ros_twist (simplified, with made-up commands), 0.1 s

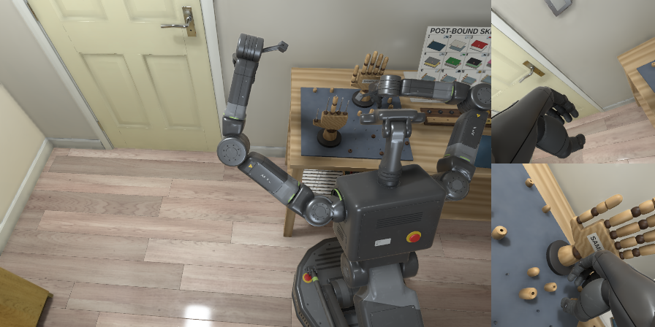R 564 -167 863, -3 -29 -96, 100 -3 -2, 29, tips 15 25 125, 21 69 126, 4 69 125, -13 69 122, -28 71 109. L 567 352 1100, 0 -1 -100, -100 0 0, 29, tips 15 -25 124, 21 -69 125, 4 -69 125, -12 -70 122, -28 -72 109. Base. Camera -347 490 1917, 56 -6 -83, -16 -99 -4

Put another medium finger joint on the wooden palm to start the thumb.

right_twist: {linear: {x: -0.003, y: 0.008, z: -0.022}, angular: {x: 0.36, y: -0.10, z: -0.59}}
right_gripper: {position: 0.029}
right_thumb: {thumb_x: 0.000, thumb_y: 0.000, thumb_z: 0.000}
right_index: {index_x: 0.000, index_y: 0.000, index_z: 0.000}
right_middle: {middle_x: 0.000, middle_y: 0.000, middle_z: 0.000}
right_ring: {ring_x: 0.000, ring_y: 0.000, ring_z: 0.000}
right_little: {little_x: 0.000, little_y: 0.000, little_z: 0.000}
left_twist: {linear: {x: 0.000, y: 0.000, z: 0.000}, angular: {x: 0.00, y: 0.00, z: 0.00}}
left_gripper: {position: 0.029}
left_thumb: {thumb_x: 0.000, thumb_y: 0.000, thumb_z: 0.000}
left_index: {index_x: 0.000, index_y: 0.000, index_z: 0.000}
left_middle: {middle_x: 0.000, middle_y: 0.000, middle_z: 0.000}
left_ring: {ring_x: 0.000, ring_y: 0.000, ring_z: 0.000}
left_little: {little_x: 0.000, little_y: 0.000, little_z: 0.000}
cmd_vel: {linear: {x: 0.000, y: 0.000}, angular: {z: 0.00}}
